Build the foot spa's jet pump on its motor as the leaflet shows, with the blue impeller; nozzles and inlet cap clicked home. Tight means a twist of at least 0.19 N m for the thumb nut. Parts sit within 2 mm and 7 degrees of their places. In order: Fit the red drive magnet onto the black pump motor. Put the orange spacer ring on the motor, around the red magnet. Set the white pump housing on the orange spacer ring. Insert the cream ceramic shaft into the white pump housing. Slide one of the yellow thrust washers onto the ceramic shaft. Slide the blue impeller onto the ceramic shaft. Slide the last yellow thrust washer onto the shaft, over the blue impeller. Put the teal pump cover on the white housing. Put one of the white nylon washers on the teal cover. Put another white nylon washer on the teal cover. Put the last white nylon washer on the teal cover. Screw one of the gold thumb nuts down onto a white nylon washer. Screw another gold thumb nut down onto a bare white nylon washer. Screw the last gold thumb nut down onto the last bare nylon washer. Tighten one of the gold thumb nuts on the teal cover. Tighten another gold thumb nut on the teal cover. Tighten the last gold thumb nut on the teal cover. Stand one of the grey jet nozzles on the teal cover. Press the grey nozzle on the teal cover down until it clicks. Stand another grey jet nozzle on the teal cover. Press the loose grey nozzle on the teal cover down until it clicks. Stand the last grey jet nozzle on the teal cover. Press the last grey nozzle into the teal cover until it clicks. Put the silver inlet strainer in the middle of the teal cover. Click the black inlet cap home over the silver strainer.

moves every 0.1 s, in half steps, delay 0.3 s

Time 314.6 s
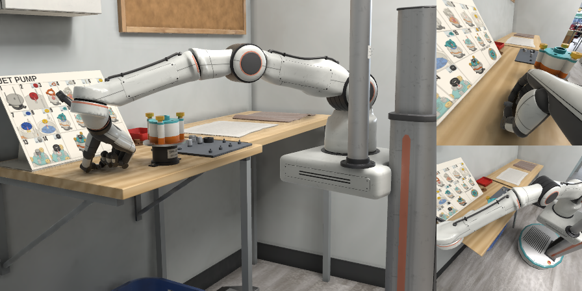C510 R413579610460587529556497583004t524548655i526584657m509562605r486557594l470556584e517506600

Rt500501498i500498498m500500499r500500499
Rt501503498i501496497m500500496r500500496l500500497
Rt501505498i501495497m500499495l501500496
Ri501495498m500500495r500500496l501501496
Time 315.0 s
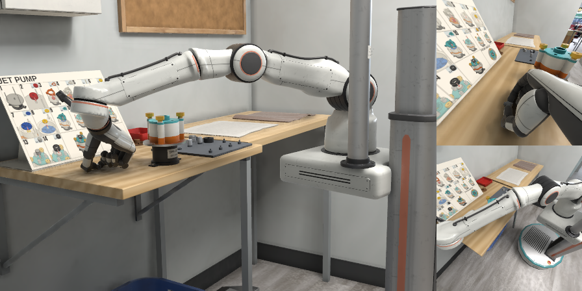C510 R413579610460587529556497583002t524548655i526582657m509562605r486557594l470556584e517506600

Rm500500495r500500496l501501496
Rm500500496r500500496
Rt500505498m500500496r500501496l500501497
Rm500500496r500501496l500501497
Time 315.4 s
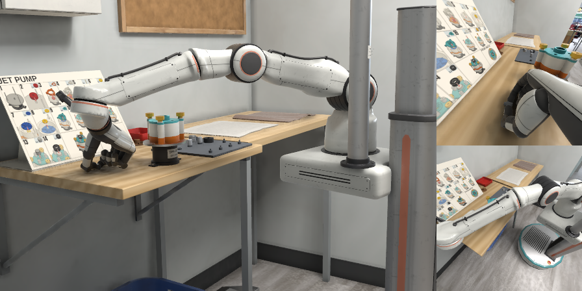C510 R413579610460587529556497583000t525549654i526580656m509562599r486557589l470556580e517506600

Rm500500496r500501496l500501497
Rt501505499m500501496r499501496l500501497
hold
Rm500502498r499502498l500501498
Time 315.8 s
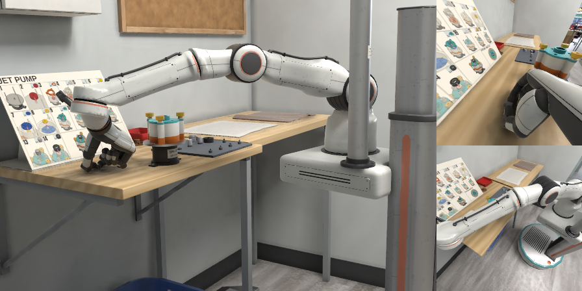C510 R413579610460587529556497583000t524549654i526580656m509562594r486557584l470558576e517506600

hold
R502496501
R502490501m500500499r500502499
R502478501
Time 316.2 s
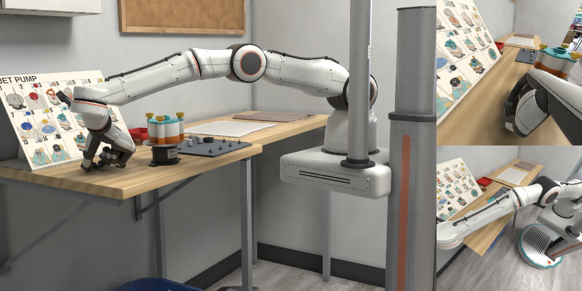C510 R413579610460587529556497583001t524550654i526580656m509563590r486559580l469559573e517506600

R502458501
R503440499501498498500
R503436499502488490500
R501442498505478485500
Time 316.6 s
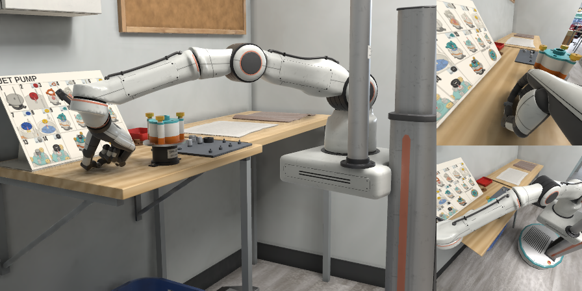C510 R413576610460587529556497583001t524550655i526580656m509564589r486561579l469559572e518504600

R499466497508472479500
R495488496510468474500
R495502496509464471500
R498502495511464472500
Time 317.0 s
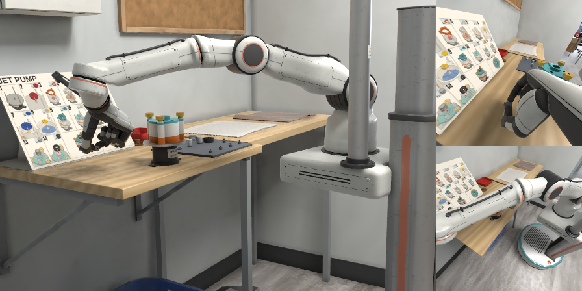C510 R412564609465590527545491589001t525550655i526580656m509564589r486561579l469559572e519499601

R500498496511466472500
R501498494511466472500
R500498496511466472500
R502498496513466473500
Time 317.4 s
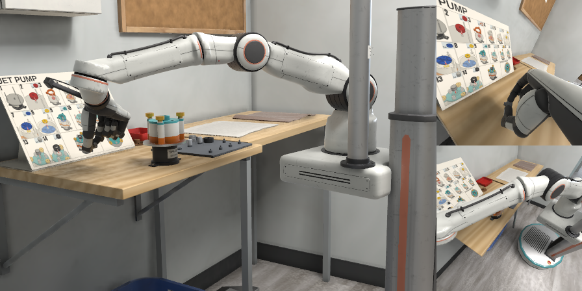C510 R412564608479594526515477596001t525550655i526580656m509564589r486561579l469559572e520499600

R503498499514466471500
R503494499514468471500
R503494499514468471500
R503496499514468469500
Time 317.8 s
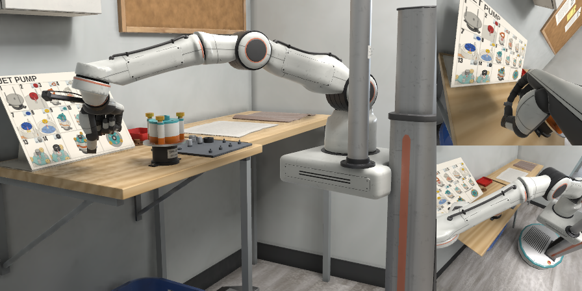C510 R413564608494595531483469594001t525550655i526580656m509564589r486561579l469559572e521497599

R502494501515470472500
R504494502516470470500
R504492502516470470500
R504492502516470470500
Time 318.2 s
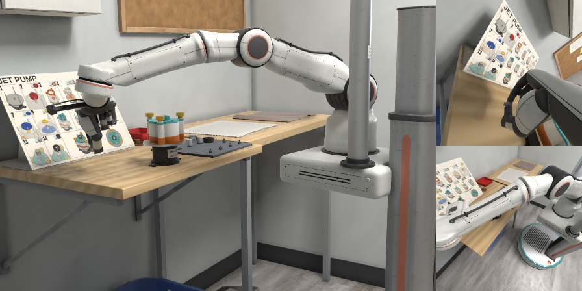C510 R413563608508591541454467582001t525550655i526580656m509564589r486561579l469559572e522496599

R504490502518470471500
R504490502518470471500
R502488501519472469500
R501488503519472469500
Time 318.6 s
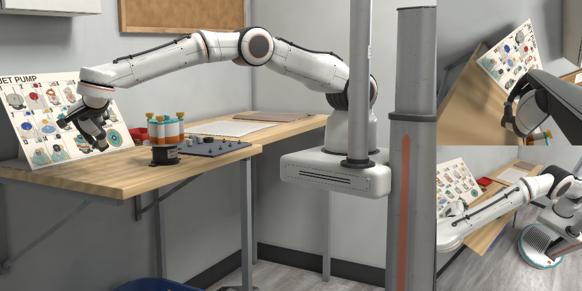C510 R414561609518581555429472564001t525550655i526580656m509564589r486561579l469559572e522495598

R501488503521472470500
R500488504520472472500
R501502503520474472500
R501520503518476475500
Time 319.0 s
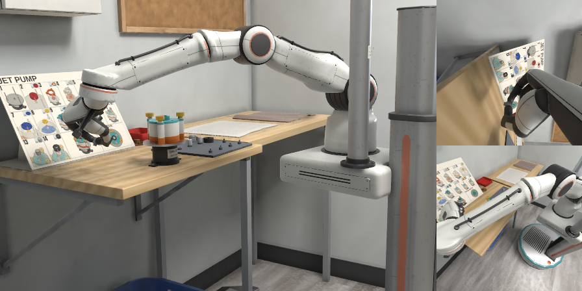C510 R414558610522567571411484543001t525550655i526580656m509564589r486561579l469559572e523494597

R501550503512484484500
R501566503505494494500
R502566501503498499500
R502550501500498500500
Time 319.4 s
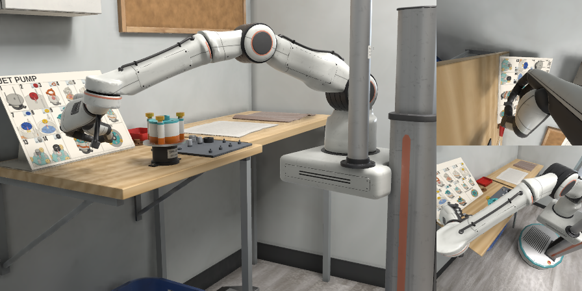C510 R414560611519551584403498524001t525550655i526580656m509564589r486561579l469559572e523495597

R502526501
R502508501
hold
hold
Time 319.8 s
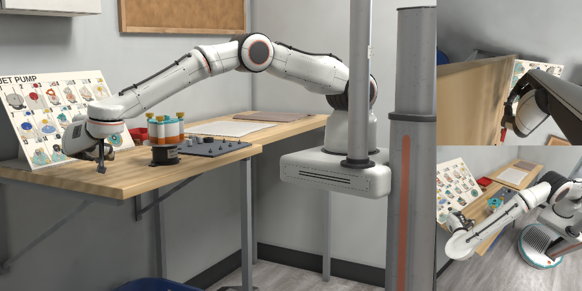C510 R414573612519549585402500522001t525550655i526580656m509564589r486561579l469559572e521500596

hold
hold
R504502500500500504500
R504506500501500507500
R503508499
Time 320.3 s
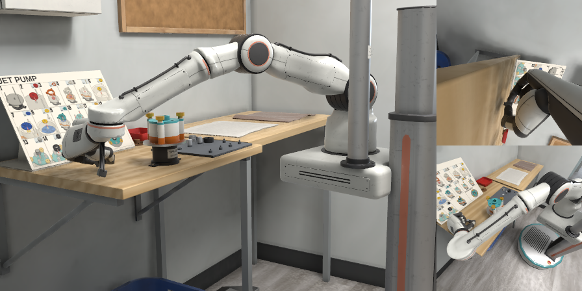C510 R414574612519550585402500521001t525550655i526580656m509564589r486561579l469559572e521500596

R503508499502500501500
hold
R504500502
hold
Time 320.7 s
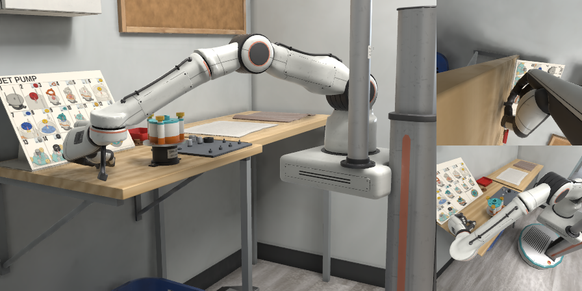C510 R414576611517549585402497522001t525550655i526580656m509564589r486561579l469559572e521500595

hold
R502498501t501504498i501497499
Rt500501500i500499500
Rt500499500i500501500
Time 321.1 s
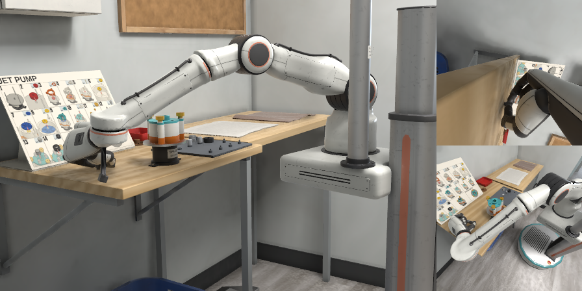C510 R414576612517549585402497521001t524550655i526580656m509564589r486561579l469559572e521500595

Rt500498500
Rt500498500i500502500
Rt500498500i499502500
Rt500495500i499507500m500499503r500499502l500499502
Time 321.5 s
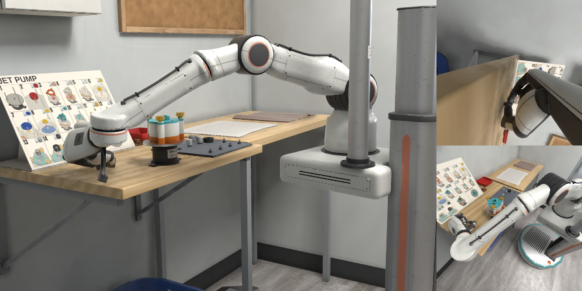C510 R414576611517549585402497521003t524548655i526582657m509564589r486561579l469559572e521501595

Rt500494500i499508500m500499508r500496505
Rt500496500m500497510r500498508l501497507
Rm500499510r500499506l501499504
Rm500500508r500500503l502497505
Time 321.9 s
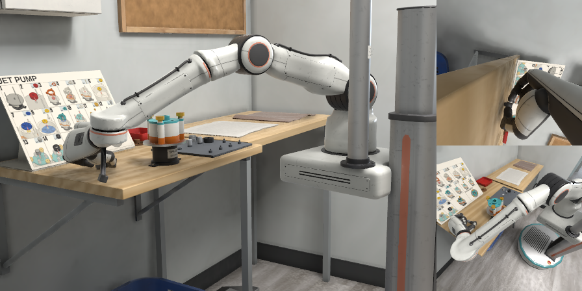C510 R414576612517549585402497521011t524543655i525589657m509563593r486559582l468558574e521501595

Rr500500503l501498504
Rr500500503
Rr500500503l500500503
Rm499500501r500500503
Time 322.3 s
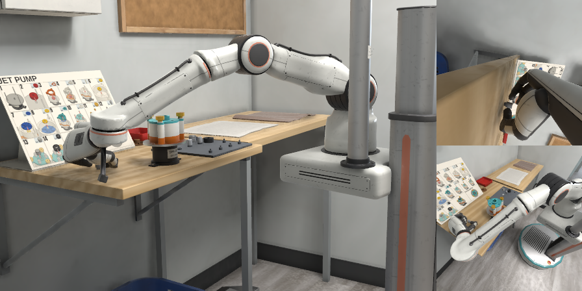C510 R414576612517549585402497521013t524542655i525591657m509561604r486557589l470555580e521501595

Rr500500503l500501502
R502496501
R502490501
R502478501
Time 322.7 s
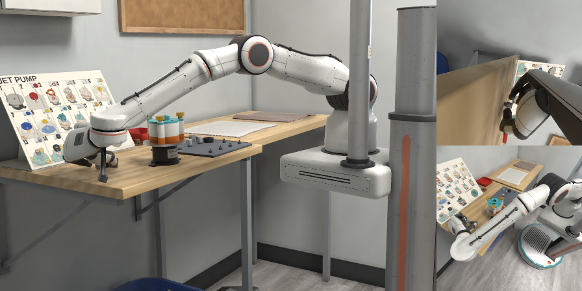C510 R414576612517549585402497521013t524542655i525591657m509561605r486557593l470555584e521501595

R504466502
R504456502
R502458501
R502462501
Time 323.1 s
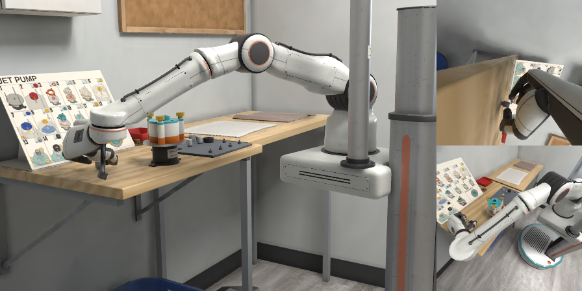C510 R414572612517549585402497521013t524542655i525591657m508561605r486558594l469555584e522498596

R502478501
hold
hold
hold
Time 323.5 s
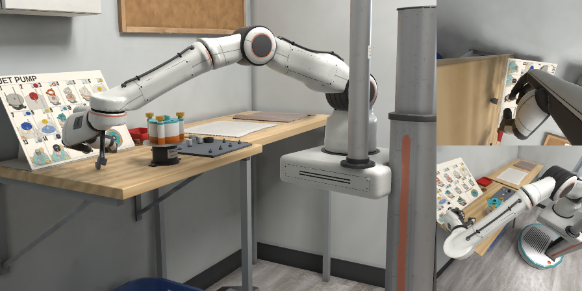C510 R414565612517549585402497521013t524542655i525591657m508561605r486558594l469555584e523495596

R504476502490500502500
R504452502480500504500
R504432506463498507500
R504432511447498508500
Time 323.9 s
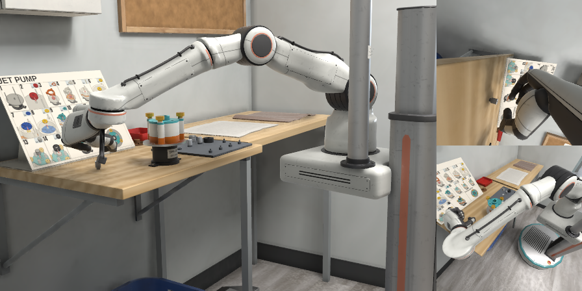C510 R414563611517551584402497522013t524542655i525591657m508561605r486558594l469555584e524493597

R505426513440500510500
R506426511438500511500
R506428511438498511500
R505432513438498511500
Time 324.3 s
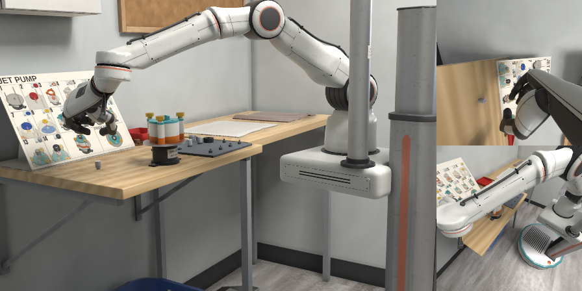C510 R414550612513577563402499521013t524542655i525591657m508561605r486558594l469555584e532473607

R504432515439500511500
R504438515442502510500
R504462511456502508500
R501490507473500505500
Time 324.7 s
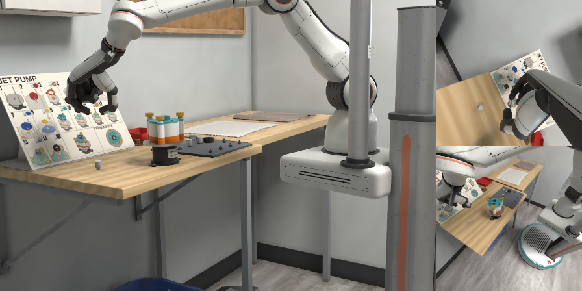C510 R414537612505597523402501520013t524542655i525591657m508561605r486558594l469555584e544458620

R501504503486500502500
hold
R504498500
hold
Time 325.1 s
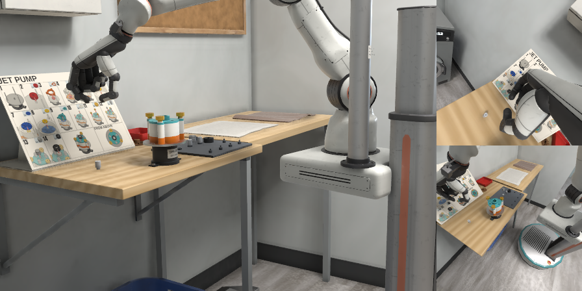C510 R414533612502600500402502521013t524542655i525591657m508561605r486558594l469555584e548455626

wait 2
Rt500499501i499502502
Rt500490511i497514513
Rt500472521i496534521
Rt501456519i497546515
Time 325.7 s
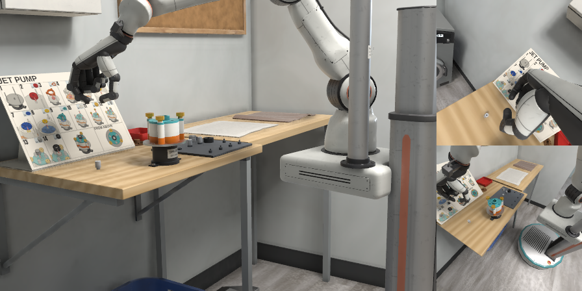C510 R414533612501600500402501521013t524542655i525591657m508561605r486558594l469555584e548454626

Rt500459508i500536504
Rt497473499i501517498
Ri501506498
hold
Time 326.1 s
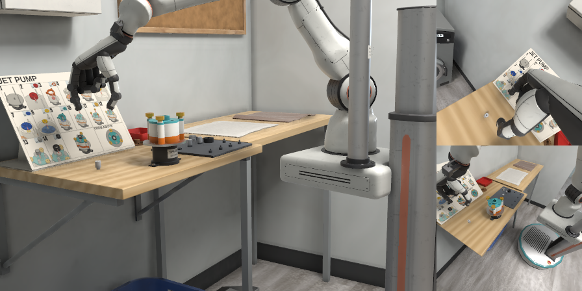C510 R414533612501600500402501521076t525503678i520638679m508562605r486558594l469555584e548454626

hold
hold
hold
hold
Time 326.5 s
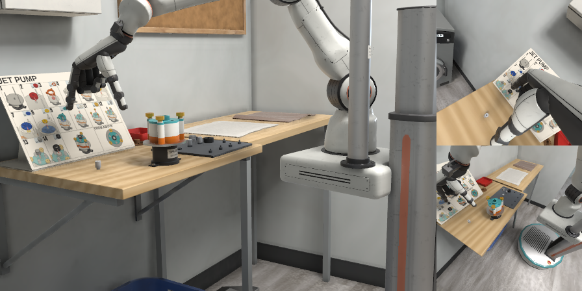C510 R414533612501600500402501521099t521485675i521648676m508562605r486558594l469555584e548454626

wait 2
R502498501500498500500t500505501i500488502
R502500501500494500500t500510501i500482502
R502500501500494500500t500514501i500484501
R504500500499494502500t500513500i500488500
R504500500499494502500t500512500i500488500
R503500499500494500500t500512500i500488500
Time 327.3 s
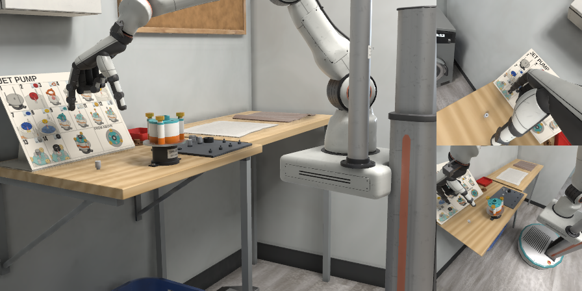C510 R414534612502600500402502518083t522493677i521633678m508562605r486558594l469555584e548455626

R502502501500492500500t500512500i500488500
R502506501499492502500t500511500i500488500
R503512499499490502500t500510500i500488500
R504518497499486502500t500510500i500488500
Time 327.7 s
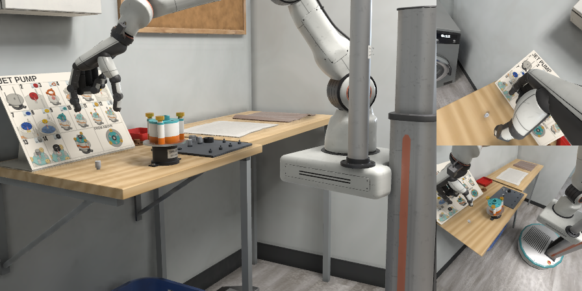C510 R414534612501600500401501513058t522510677i521617678m508562605r486558594l469555584e549454627

R504522497500486500500t500510500i500488500
R503520499499486502500t500510500i500488500
R503520499499486502500t500510500i500487500
R504520500499486502500t500511500i500494500
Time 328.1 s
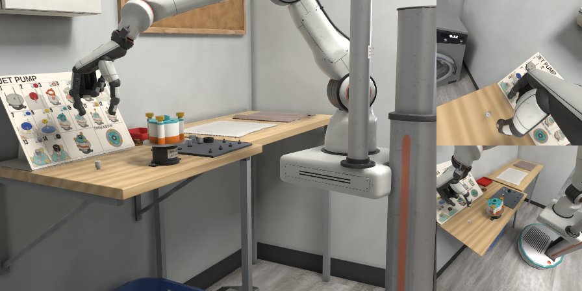C510 R414538612501600500400501504037t522523677i522602678m508561605r486558594l469555584e548454628

R503520499499486502500t500511500i500495500
R503520499499484502500t500511500
R503522499499484502500t500506498i501490497m500500499r500500499l501500499
R503522499499486502500t499501500i500499500m500501500r500499500l501500500
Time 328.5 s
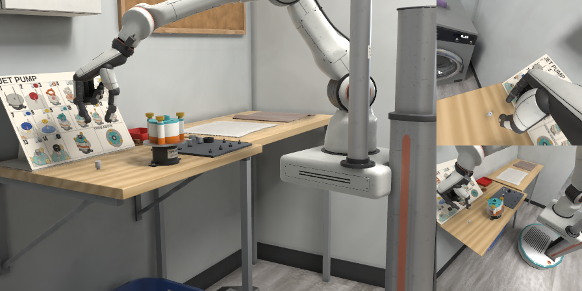C510 R414543611500600500400500493018t522536677i522590678m508561605r486558594l469555584e547455629

R503522499499486502500t500502500i501499500
R503520499499486502500t501513497i502490497m500500498r500500498l500501498
R504520500497486501500t500502500i500502500m500500501r499500500l500500501
R504520500497486501500i498506501m500500501r500500501l500500501
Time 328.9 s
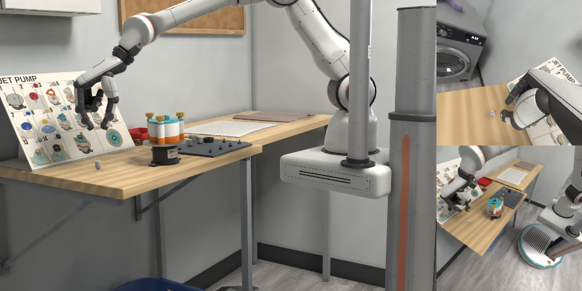C510 R414548611499600500402499481008t521543676i523585678m509562605r486557593l470555584e546456630

R503522499499486502500
R503522499499486502500
R503520499497486501500
R503518499497486501500
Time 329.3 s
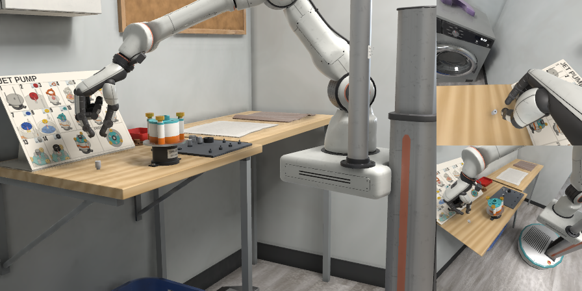C510 R414553610498600499405498470006t521547676i523585678m509562606r486557594l470556584e544457631

R503518499499486502500
R503520499499486502500
R503518499499488502500
R503514499498492499500
